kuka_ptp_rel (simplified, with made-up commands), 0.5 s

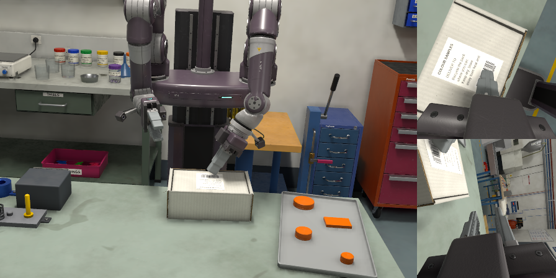R joints 8 5 79 110 -23 -89 -91, 413 -147 193, 93 27 -23, 24 0 97, 30. L joints -9 52 2 108 -103 -30 37, 467 15 104, 9 -50 -86, -98 -18 0, 0. Torso joints 803. Base. Camera 1756 -102 657, -94 7 -34, 6 100 5

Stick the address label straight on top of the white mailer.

R: PTP_REL {A1 0.00, A2 0.05, A3 -0.07, A4 -0.06, A5 0.00, A6 0.10, A7 0.04}
L: PTP_REL {A1 -0.11, A2 1.03, A3 0.57, A4 -0.72, A5 1.56, A6 0.22, A7 -1.67}
L: GRIP(0.3)
